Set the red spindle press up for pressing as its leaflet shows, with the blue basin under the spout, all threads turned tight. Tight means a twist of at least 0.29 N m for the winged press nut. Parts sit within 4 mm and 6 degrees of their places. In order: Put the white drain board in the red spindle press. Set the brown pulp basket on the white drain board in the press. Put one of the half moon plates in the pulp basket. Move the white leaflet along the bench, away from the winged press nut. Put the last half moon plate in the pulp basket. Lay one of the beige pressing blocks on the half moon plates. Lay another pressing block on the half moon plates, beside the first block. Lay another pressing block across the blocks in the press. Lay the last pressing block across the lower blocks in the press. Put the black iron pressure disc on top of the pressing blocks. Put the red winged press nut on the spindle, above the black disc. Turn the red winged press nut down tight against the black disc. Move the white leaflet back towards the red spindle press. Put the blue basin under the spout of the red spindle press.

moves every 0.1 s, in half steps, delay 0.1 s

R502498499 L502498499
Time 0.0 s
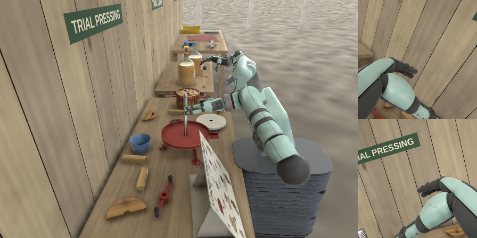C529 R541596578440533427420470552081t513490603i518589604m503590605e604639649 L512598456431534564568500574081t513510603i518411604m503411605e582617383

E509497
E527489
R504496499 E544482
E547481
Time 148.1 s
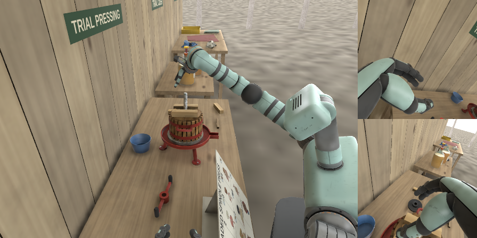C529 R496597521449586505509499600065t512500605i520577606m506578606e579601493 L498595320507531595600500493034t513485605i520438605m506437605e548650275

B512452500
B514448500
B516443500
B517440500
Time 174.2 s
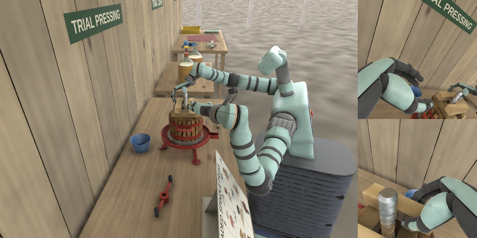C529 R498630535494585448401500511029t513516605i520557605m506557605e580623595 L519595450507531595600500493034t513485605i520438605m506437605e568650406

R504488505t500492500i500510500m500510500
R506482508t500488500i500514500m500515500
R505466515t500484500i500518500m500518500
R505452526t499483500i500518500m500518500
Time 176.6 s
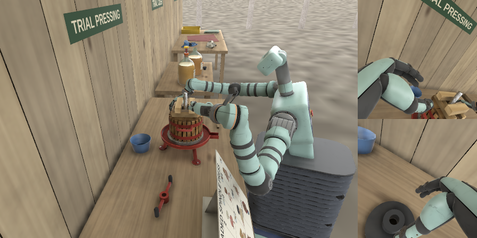C529 R494680605497594466401500510079t512494604i520585606m506585605e592649620 L519595450507531595600500493034t513485605i520438605m506437605e568650406

R502512495
R504502498
hold
hold
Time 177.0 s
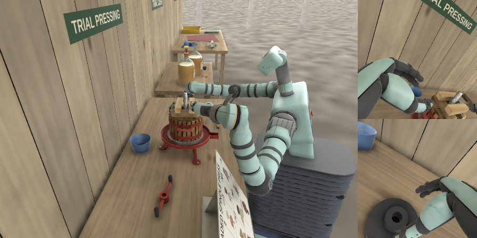C529 R494683604496594466401500510079t512494604i520585606m506585605e593651619 L519595450507531595600500493034t513485605i520438605m506437605e568650406

R503506497t500504500i500498500m499498500
R503520492t500506500i500496500m499495500
R503530488
R502536486t500505500i500496500m500495500e498512490
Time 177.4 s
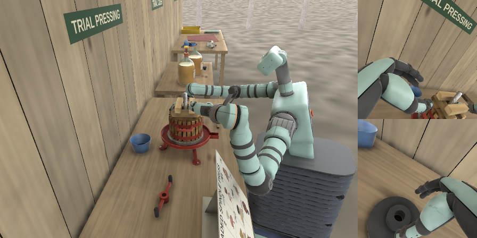C529 R494687603497594466401500510071t513498604i520582606m505582605e593652619 L519595450507531595600500493034t513485605i520438605m506437605e568650406

R503534488t500506500i500496500m500495500
R504528489t500506500m500495500
R503520492t500506500i500497500m500495500
R503512497t500505500i500497500m500495500
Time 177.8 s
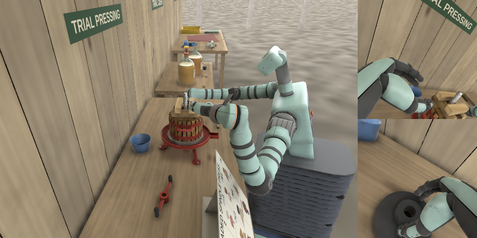C529 R494695600497594466401500510060t513504604i520578606m505576605e593655618 L519595450507531595600500493034t513485605i520438605m506437605e568650406

R504504498t500505500i500496500m500495500
Rt500505500m500495500
Rt500504500i500496500m500495500
Rt500499500m500495500
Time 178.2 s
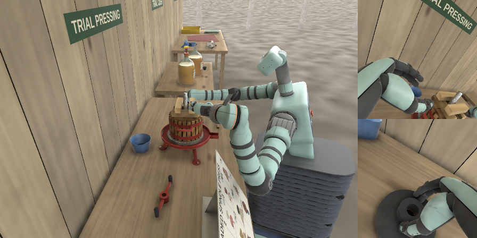C529 R494696600496594466401500510051t512509604i520574606m505571605e593656617 L519595450507531595600500493034t513485605i520438605m506437605e568650406

Rt500499500i500496500m500495500
Ri500496500m500495500
Ri500496500m500495500
Ri500496500m501500500
Ri500495500
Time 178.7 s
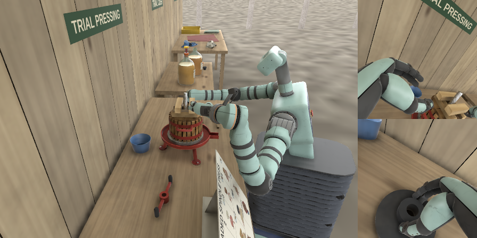C529 R494696600496594466401500510046t512508604i520568606m505565606e593656617 L519595450507531595600500493034t513485605i520438605m506437605e568650406

Ri500495499
Ri500495500
Rt500506500m500496499
Rt501520497i499491498m499490497
Rt503532493i498485496m499485495
Rt503534491i498483496m499484495
Rt504534490i498481495m500483494
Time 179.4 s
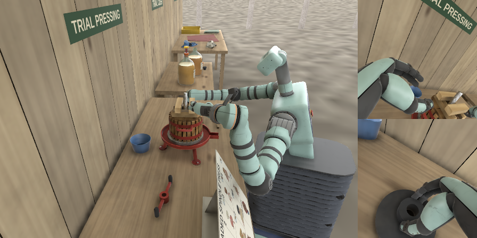C529 R494696600497594466401500510040t512511604i520564605m505564605e593656617 L519595450507531595600500493034t513485605i520438605m506437605e568650406

Rt503531492i498483496m500484496
Rt503524495i498486497m500487497
R504488500
R504478500
R505456502t503526494i499485497
R510432507501502502500t503530492i499484496m500485495
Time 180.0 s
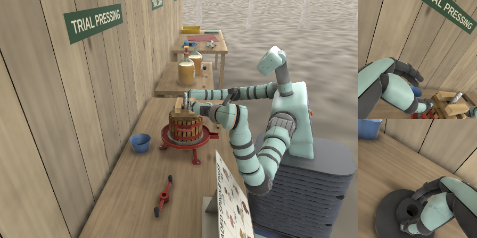C529 R494695600497594466401501510040t512511605i520564605m505564605e593656618 L518595451507531595600500493034t513485605i520438605m506437605e568650406

R519414518501504502500t504533491i498482496m499483495
R527400530500506500500t504534490m499483494
R533398540500508500500
R536398545500508500500i498482495
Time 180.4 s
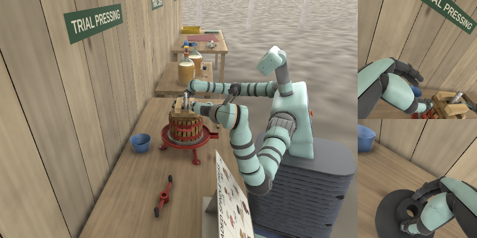C529 R497677605495594467401500514040t512511605i520563605m505564605e595650624 L519595450507531595600500493034t513485605i520438605m506437605e568650406

R537402549500508500500
R539400548498508501500
R539400548498510501500
R538400546500510500500
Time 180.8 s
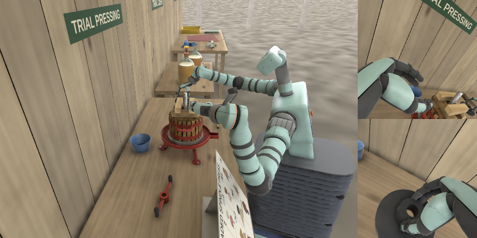C529 R505657615493594467402499521040t512511605i520563605m504564605e601641632 L519595451507531595600500493034t513485605i520438605m506437605e568650406

R538400546499508498500
R538402546500508500500
R539402548500510500500
R539402548500510500500
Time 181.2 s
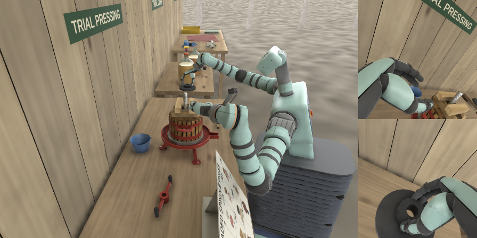C529 R513637625491594468404500527040t512511605i520563605m504564605e605631637 L519595450507531595600500493034t513485605i520438605m506437605e568650406

R539402548500508500500
R538402546500508500500
R539402544500510500500
R539404544500510500500
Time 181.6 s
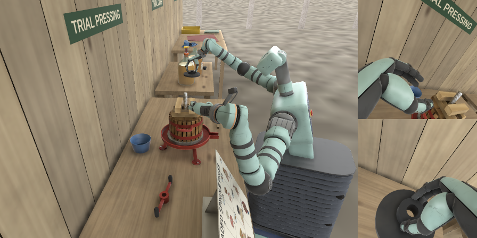C529 R520617636489594468406500534040t512511605i520563605m504564605e609619638 L519595451507531595600500493034t513485605i520438605m506437605e568650406

R538408544500508500500
R533414540500508500500
R528434529500506500500
R521456517501504502500
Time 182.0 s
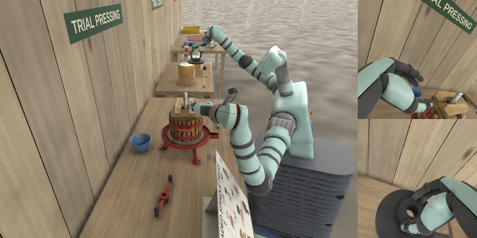C529 R527599645487594468408500540040t511511605i520563605m504564605e609606635 L519595451507531595600500493034t513485605i520438605m506437605e568650406

R510476507
R505488502
hold
hold
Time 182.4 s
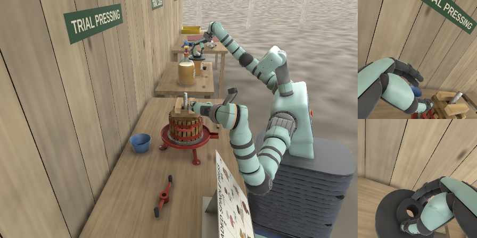C529 R528596647486594469409500541040t511511605i520563605m504564605e609602633 L518595451507531595600500493034t513485605i520438605m506437605e568650406

hold
B497506504
B492515511
R505488487502500499500 B487526518
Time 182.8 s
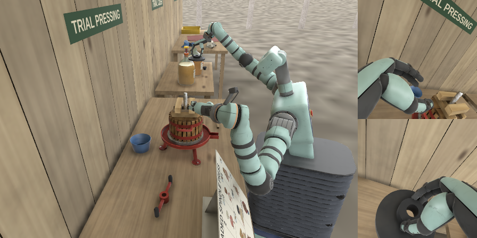C529 R527597646486594468408500540040t511511605i520563605m504564605e609602632 L519595449506532595600500494034t513485605i520438605m506437605e569650405

B483536525
B478544531
R505492490 B474550535
B472554538
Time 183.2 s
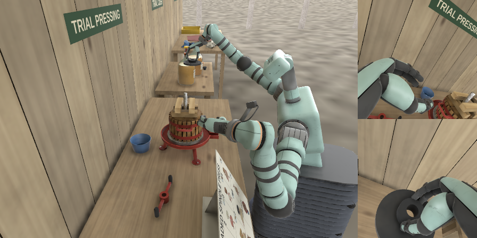C529 R517596613489594468405500532040t511511605i520563605m504564605e601602611 L526595417498531595600500502034t513485605i520438605m506437605e578650382

B471556540
B470556540
B471555539
B474551537
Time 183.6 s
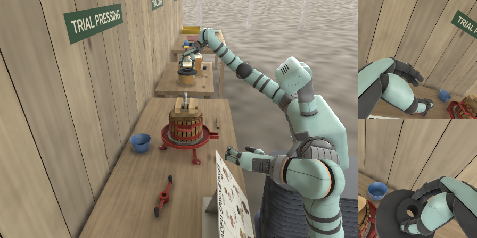C529 R509596568493594467402500521040t511511605i520563605m504564605e592603576 L541595374486531594599500514034t513485605i520438605m506437605e596650345

B478545532
B481537526
B486528519
B491517513
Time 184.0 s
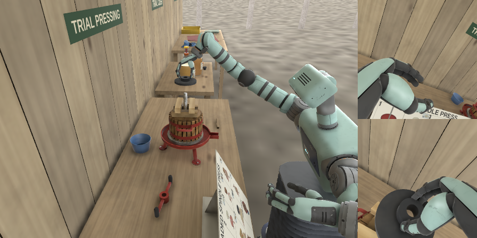C529 R506596532496594467401500512040t511511605i520563605m504564605e587603547 L555595342478531593597500523034t513485605i520438605m506437605e614650317

B496507505
R503496508
hold
hold
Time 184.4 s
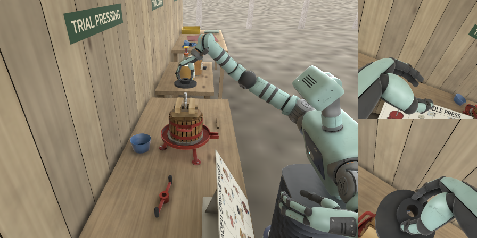C529 R505597528497594466401500510040t511511605i520563605m504564605e587603540 L558595339477531592597500525034t513485605i520438605m506437605e619650311

hold
hold
hold
hold
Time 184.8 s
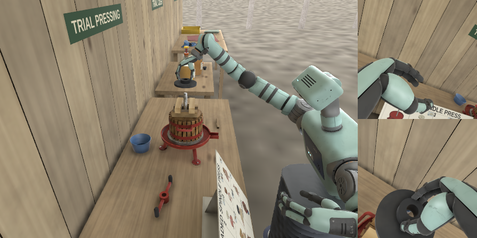C529 R506596527497594467401500510040t511511605i520563605m504564605e587602540 L558595338476531592597500525034t513485605i520438605m506437605e619650311

hold
hold
R506500499502500500500
R506512501
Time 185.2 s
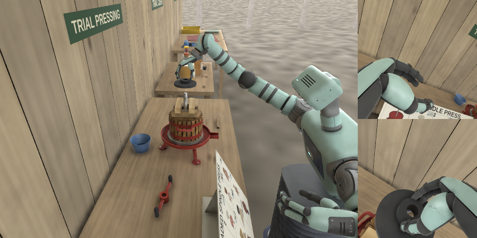C529 R505597527497594467401500510040t511511605i520563605m504564605e587602540 L558595338477531592597500525034t513485605i520438605m506437605e619650311

R506520503502500500500
R506524503502500498500
R506518501
R506508499
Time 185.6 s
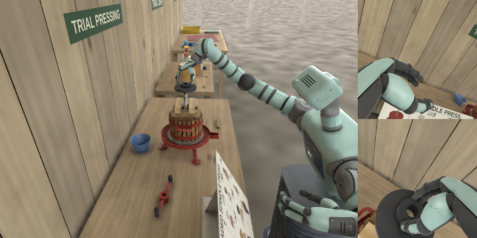C529 R505603528498595468401501510040t511511605i520563605m504564605e587607543 L558595338477531592597500525034t513485605i520438605m506437605e619650311

R506500499
hold
hold
hold
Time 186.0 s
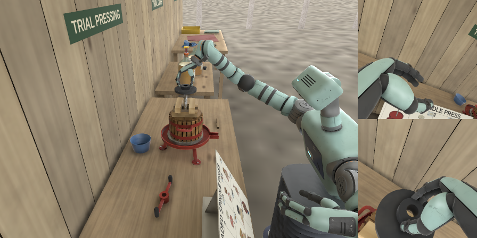C529 R506604528498595468401501510040t511511605i520563605m504564605e588609544 L558595338477531592597500525034t513485605i520438605m506437605e619650311

hold
hold
R506492499
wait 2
R506496501
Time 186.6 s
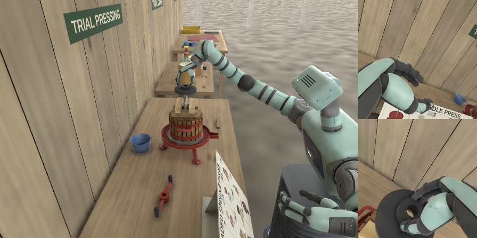C529 R506604527498595468401501510040t511511605i520563605m504564605e588609544 L558595338477531592597500525034t513485605i520438605m506437605e619650311

R506500501502502500500
R504502502
R504504502
R506504499
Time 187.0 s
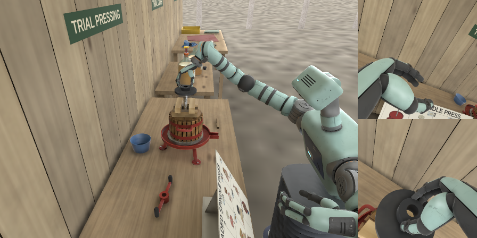C529 R506606528498595469401501511040t511511605i520563605m504564605e588610545 L558595338477531592597500525034t513485605i520438605m506437605e619650311

R506502501
R506500501
R506498499
R504496500
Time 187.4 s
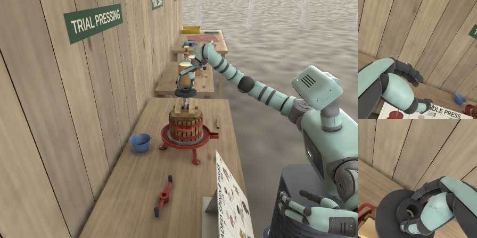C529 R506609528498595469401501511040t511511605i520563605m504564605e588612547 L558595338477531592597500525034t513485605i520438605m506437605e619650311

hold
hold
hold
R506498501
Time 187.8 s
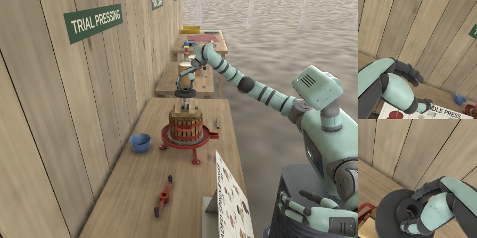C529 R506609528498595469401501511040t511511605i520563605m504564605e588612547 L558595338477531592597500525034t513485605i520438605m506437605e619650311

R506508501500500502500
R504522502
R504534502
R504534502
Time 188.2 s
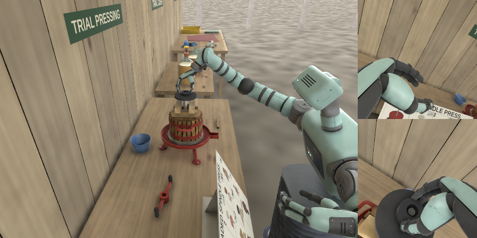C529 R505614528497595469401501511040t511511605i520563605m504564605e589615549 L558595338477531592597500525034t513485605i520438605m506437605e619650311

R504528502500498500500
R506516501
R506506499
hold
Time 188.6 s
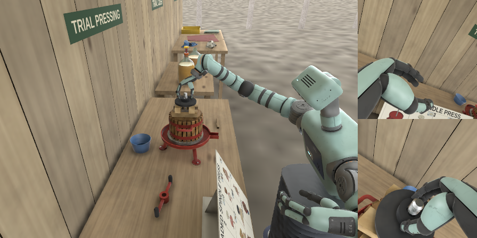C529 R506621528497595470401501510040t511511605i520563605m504564605e591620552 L558595338477531592597500525034t513485605i520438605m506437605e619650311

hold
hold
R504496502
R504498502
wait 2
R504500500t503527494i498486497m501488497
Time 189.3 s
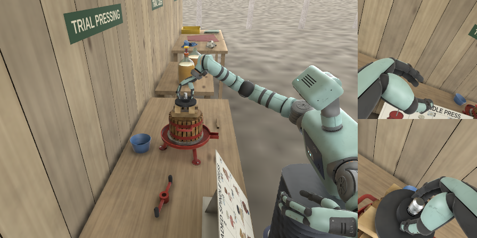C529 R506622528497595470401501510040t512511605i520563605m504564605e591620552 L558595338477531592597500525034t513485605i520438605m506437605e619650311

Rt501509499i499495499m501496499
R504498500t500499500i500501500m500501500
R502496500t500499500i500501500m499501500
Rt500498500i500501500m499501500
R504494502t500498500i500502500m500502500
Rt500495500i500505500m500505500
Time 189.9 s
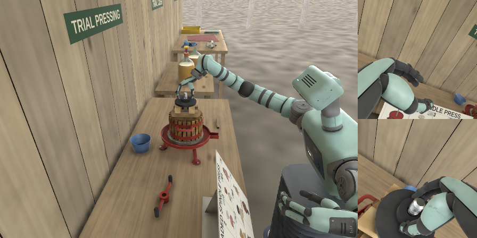C529 R506621527498595470401501510044t512509605i520565605m504566605e591620552 L558595338477531592597500525034t513485605i520438605m506437605e619650311

R504492502t501492500i500511500m501511500
R502490504t501489500i500515500m501515500
R503484506t501488499i500513500m501515499
R503466510t500492500i500509500m500509500
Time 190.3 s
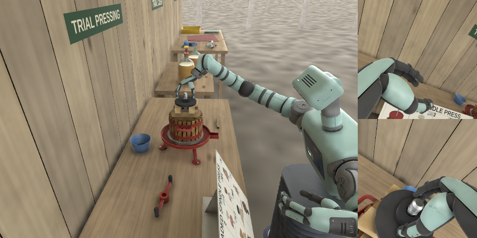C529 R506620528498595470401501510062t512501605i520576606m505576606e590620552 L558595338477531592597500525034t513485605i520438605m506437605e619650311

R503450510
R501456494496502500500t500499500
R497474472494502503500
R490504447494504503500
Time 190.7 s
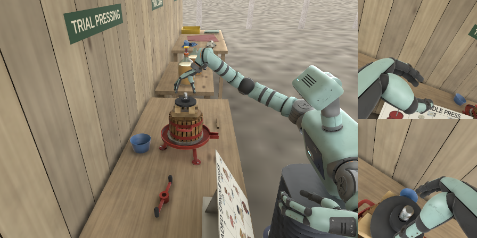C529 R506613528497595468401501511079t512493604i520585606m505585606e589615549 L558595338477531592597500525034t513485605i520438605m506437605e619650311

R486532425492504503500
R483544415490504503500
R485546413488504501500
R485546413488504501500
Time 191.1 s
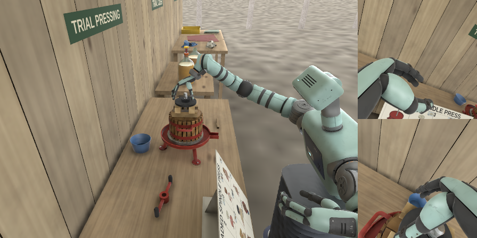C529 R502618513495593464401500514079t512494604i520585606m505585606e586619546 L558595338477531592597500525034t513485605i520438605m506437605e619650311

R485548413488504503500
R485548413488504503500
R485546415488504503500
R483548415490504503500
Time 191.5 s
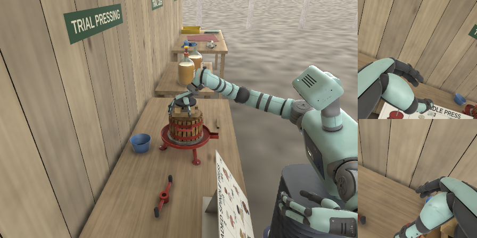C529 R498629493492589456401500517079t512493604i520585606m505585606e581626541 L558595338477531592597500525034t513485605i520438605m506437605e619650311

R483550415490504503500
R484554421488504503500
R483562429488504503500
R481570438488504503500
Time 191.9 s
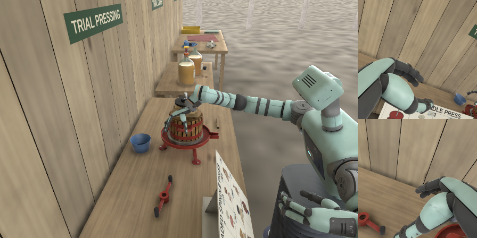C529 R493641474489586450402499520079t512493604i520585606m505585606e577633533 L558595338477531592597500525034t513485605i520438605m506437605e619650311

R482578444490504503500
R482580448490504503500
R481582450488506503500
R481582450490506503500
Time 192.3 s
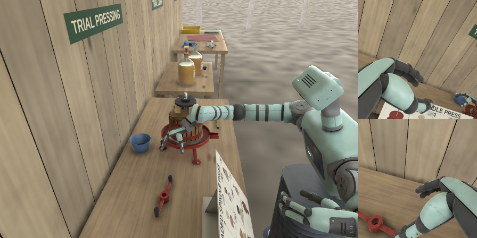C529 R489658460486581444403499523079t512493604i520585606m505585606e574644525 L558595338477531592597500525034t513485605i520438605m506437605e619650311

R483580450490504503500
R485574453
R488564459496502500500
R493544469
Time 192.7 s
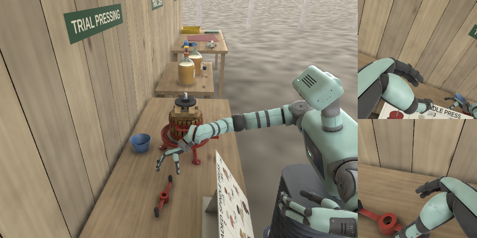C529 R484676449484577439403500526079t512493604i520585606m505585606e574653514 L558595338477531592597500525034t513485605i520438605m506437605e619650311

R496526482
R499510494
hold
hold
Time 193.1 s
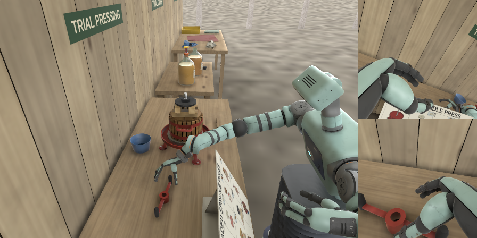C529 R482684444483577438404500526079t512493604i520585606m505585606e574655508 L558595338477531592597500525034t513485605i520438605m506437605e619650311

hold
hold
hold
R502496504
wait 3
R501508494t500506500i500496500m500496500
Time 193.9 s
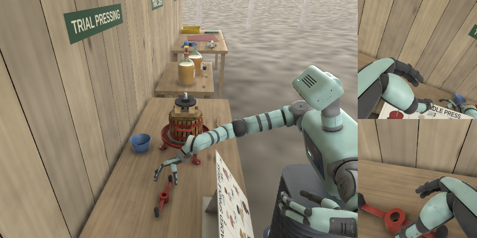C529 R482684444483577438404500526079t512493604i520585606m505585606e574655508 L558595338477531592597500525034t513485605i520438605m506437605e619650311

R500520484
R497530474498500502500
R497536470t500504500i500497500m500496500
R497534474t500505500i500496500m500496500
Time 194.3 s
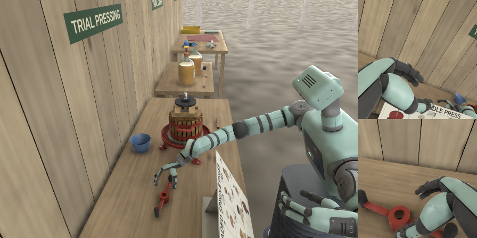C529 R481689440483576438404500526069t513499604i520581606m505581606e574656503 L558595338477531592597500525034t513485605i520438605m506437605e619650311

R498526480t500505500m500496500
R500518484t500505500i500497500m500496500
R503512490t500505500i500497500m500496500
R504504498t500505500i500497500m501495500
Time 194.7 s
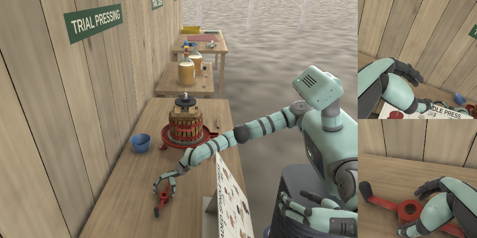C529 R480696435483576437403500526060t513504604i520577606m505577606e574657495 L558595338477531592597500525034t513485605i520438605m506437605e619650311

Rt500505500i500497500m501495500
Rt500504500i500497500m500495500
Rt500504500i500497500m500495500
Rt500504500i500496500m500495500
